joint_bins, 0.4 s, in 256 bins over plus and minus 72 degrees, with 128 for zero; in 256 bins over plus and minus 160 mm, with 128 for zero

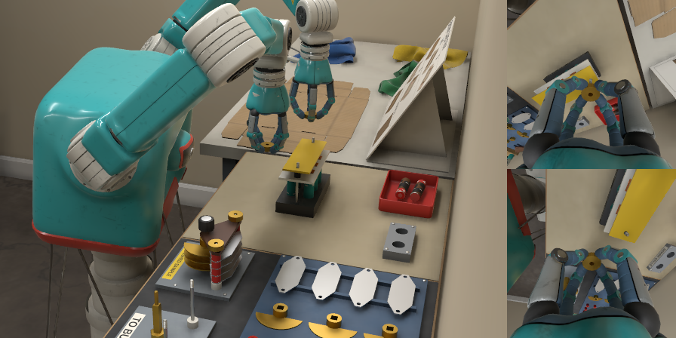R joints 139 49 -95 116 -48 74 -56, 328 -68 960, -1 0 -100, 76 -65 0, 19, tips 0 -16 122, 16 0 123, 0 17 123, -16 0 122. L joints 145 48 -114 103 -42 72 155, 411 102 964, -1 1 -100, -5 100 1, 19, tips 0 15 123, 17 0 123, 0 -17 123, -15 0 122. Torso joints 271. Base. Camera 401 -1384 1536, -7 90 -43, 100 8 1

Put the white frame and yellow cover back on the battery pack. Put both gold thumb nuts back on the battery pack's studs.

136 118 112 111 138 124 183 9 128 128 128 128 128 128 128 128 128 128 128 128 127 125 127 125 128 126 132 9 128 128 128 128 128 128 128 128 128 128 128 128 127 128 128 128
